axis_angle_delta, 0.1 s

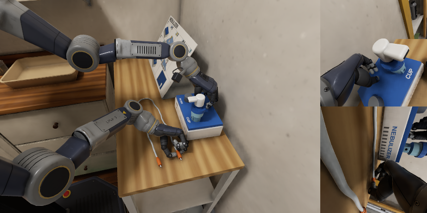R 533 -110 3, 8 -81 -59, 100 10 0, 4, tips 17 32 106, 19 59 108, 6 44 74, -10 40 66, -22 39 60. L 697 22 91, 7 -5 -100, -76 64 -9, 13, tips 16 -32 125, 24 -60 126, 6 -60 125, -10 -40 66, -21 -39 60. Base. Camera 369 -379 549, 24 68 -69, 94 -34 -2

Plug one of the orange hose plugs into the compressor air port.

right position: 0.2 0.0 -0.2; rotation: -0.04 1.00 -0.08 0.3; gripper: 0.0; thumb: 0.0 0.3 0.0; index: 0.0 -0.5 0.0; middle: 0.0 0.0 0.0; ring: 0.0 0.1 0.0; little: 0.0 0.0 0.1
left position: -0.4 0.0 -2.4; rotation: 0.19 0.69 -0.70 0.5; gripper: 0.0; thumb: -0.3 -0.5 -0.1; index: 0.0 0.0 0.0; middle: 0.0 0.0 0.0; ring: 0.0 0.0 0.0; little: 0.0 0.0 0.0
base: 0.0 0.0 0.0
